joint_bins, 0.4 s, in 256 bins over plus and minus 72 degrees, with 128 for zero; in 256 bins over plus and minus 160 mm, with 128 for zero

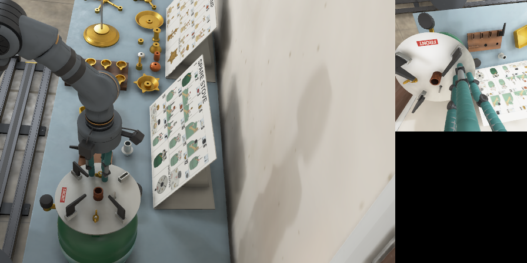R joints -1 0 13 124 -12 49 131, 504 9 275, 1 1 -100, -60 80 0, 27. Torso joints 830. Camera 568 -783 1391, 13 64 -76, 99 -3 15

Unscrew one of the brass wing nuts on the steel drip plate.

128 128 129 128 128 128 128 54 128
